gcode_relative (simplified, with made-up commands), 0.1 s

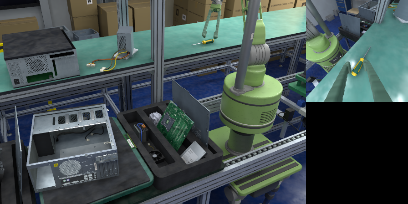R 505 6 1189, -40 43 -81, 74 67 0, 56. Camera -1045 1199 1846, 76 -37 -53, -44 -90 0

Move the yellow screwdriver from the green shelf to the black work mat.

G91 G1 X-0.3 Y1.1 Z0.7 A-0.7 B-0.8 C4.2 S55.8
